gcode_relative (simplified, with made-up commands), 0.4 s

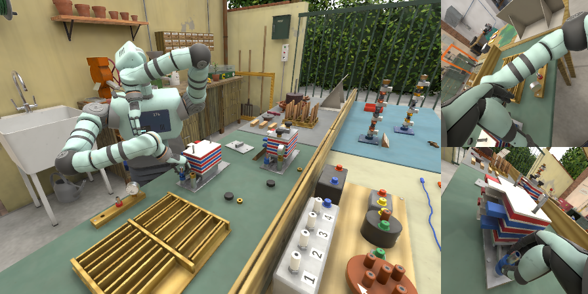R 413 97 61, -20 3 -98, 13 99 0, 15, tips 15 27 104, 21 55 106, 5 53 105. L 322 -46 241, -15 1 -99, -99 -3 14, 81, tips 13 10 103, 18 -89 104, 3 -90 105. Base. Camera 1175 46 537, -86 26 -44, 30 95 -3

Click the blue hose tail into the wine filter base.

T1 G91 G1 X0.2 Y-0.5 Z8.0 A0.0 B0.0 C0.0 S0.2
T1 M100 (thumb) 1.1 -2.4 1.2
T1 M100 (index) 0.7 1.9 1.0
T1 M100 (middle) -0.8 1.6 0.9
